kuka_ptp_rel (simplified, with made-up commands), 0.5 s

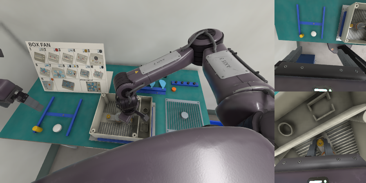R joints 82 23 -109 114 -73 -15 137, 335 -54 40, 0 0 -100, -67 74 0, 21. L joints 151 57 -136 121 -82 28 -62, 400 287 298, 0 -1 -100, -42 -91 0, 110. Torso joints 753. Base. Camera 120 -20 650, 51 -17 -85, -32 -95 0

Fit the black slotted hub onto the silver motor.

R: PTP_REL {A1 5.51, A2 -0.50, A3 -2.15, A4 2.71, A5 1.57, A6 3.73, A7 -2.64}
R: GRIP(30.6)
L: PTP_REL {A1 0.00, A2 0.19, A3 -0.07, A4 0.22, A5 0.05, A6 -0.19, A7 0.09}
SET_torso({t1 1.3})
